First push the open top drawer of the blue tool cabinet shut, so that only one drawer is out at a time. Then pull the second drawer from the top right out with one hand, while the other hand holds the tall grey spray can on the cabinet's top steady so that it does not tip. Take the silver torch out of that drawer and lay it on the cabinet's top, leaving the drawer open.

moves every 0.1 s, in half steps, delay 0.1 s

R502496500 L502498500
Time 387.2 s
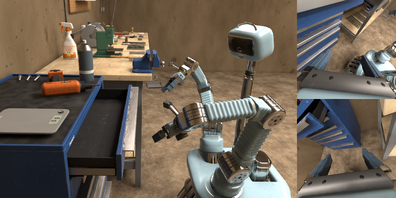C521 R530622606432559456475538589094e607643676 L522622474466566567583488555094e615592466

R502492500 L502492500
R502478498e500482500 L502478498e500482500
R502460498e500464500 L502460498e500464500
R502446498e500450500 L502448500e500452500
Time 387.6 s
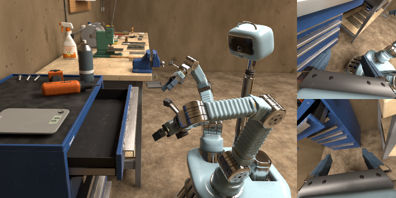C521 R530618606432559456475538589094e607639675 L522618474466566567583488555094e615589466

R502446500e500450498 L502446500e498454500
R502448500e500452498 L500448500e498456500
R502458500e500462502 L500460498e500458500
R500476500e502476504 L502476500e502466500
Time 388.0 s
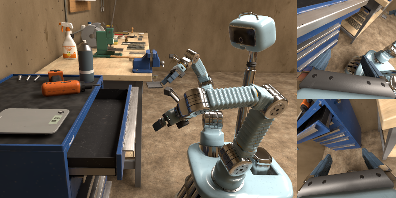C521 R530608606432559456475538589094e607629675 L522609474466566567583487555094e614580466

hold
hold
hold
hold
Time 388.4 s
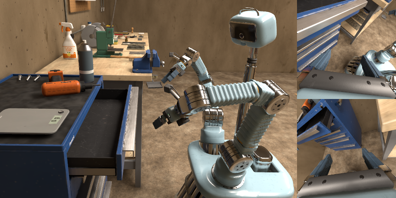C521 R530607606432559456475539589094e607628676 L522608474466566567583487555094e615578466

R498496488502500500500 L500500496500500502500
R493496476504502500500 L500504490498500504500
R483496455506504502500 L501512480494502508500
R476494437510506502500 L501518474492502512500
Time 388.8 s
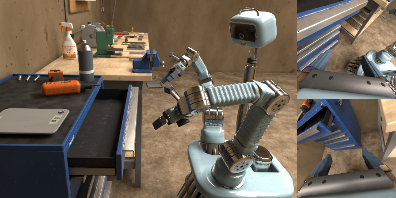C521 R528607601432560458476536590094e606623674 L522609472464566566583491555094e615578466

R469494417512508502500 L499526466489502518500
R463494401514510502500e476398437 L497530460487502520500
R459494395516510502500e472392423 L495530456485502522500
R457494395516510504500e475394407 L493530458485504522500
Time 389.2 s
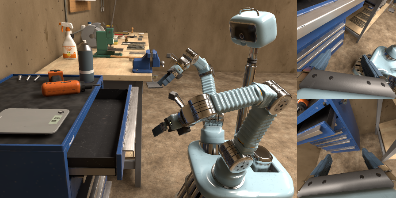C521 R520607582429563469482527595094e602603662 L521616465457567561584506553094e617578466

R457492393516510504500e477396393 L491528460485504524500
R457492393516510504500e482404379 L487528462485502524500
R459492393516510504500e484412367 L485524464485502524500
R459492395516510504500 L483522465485502524500
